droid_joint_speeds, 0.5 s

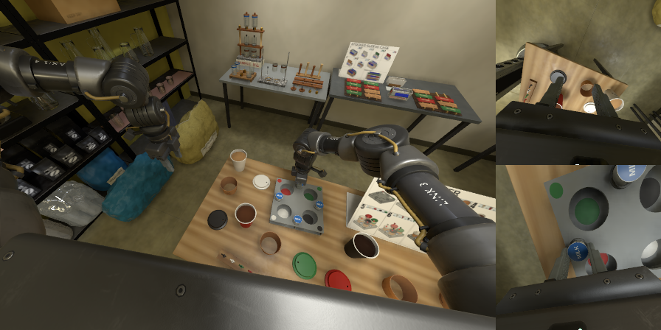R joints 78 5 -125 56 -60 6 65, 584 -177 65, -1 -13 -99, -99 14 0, 34. L joints 112 48 -119 121 -72 6 69, 451 330 310, 0 0 -100, 100 -3 0, 55. Torso joints 888. Base. Camera 124 11 776, 60 9 -80, 15 -99 0

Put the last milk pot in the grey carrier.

[0.00, 0.00, 0.00, -0.01, 0.00, 0.00, -0.01, 0.33, 0.00, 0.00, 0.00, 0.00, 0.00, 0.00, 0.00, 0.50, 0.000, 0.000, 0.000, 0.000]
